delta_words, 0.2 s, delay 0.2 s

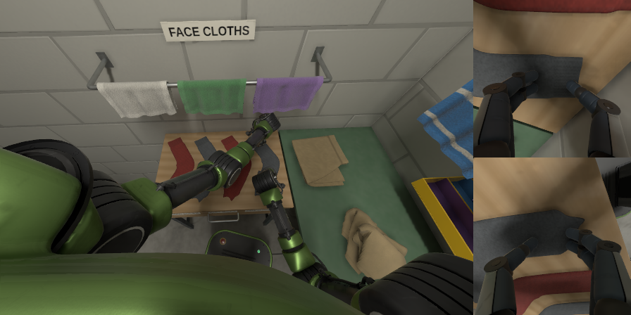R 136 809 297, 0 100 0, -46 0 -89, 43, tips 0 -31 146, 12 29 147, -12 29 147. L 120 810 584, 0 100 0, -46 0 89, 44, tips 0 31 145, 12 -30 147, -12 -30 147. Base. Head 14 60. Camera 1637, 0 87 50, 100 0 0

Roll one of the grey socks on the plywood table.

R left 1 down 2 away 1 open 1t500500500i500500500m500500500 L left 1 down 2 tipaway 0 open 1t500500500i500500500m500500500 B500500500
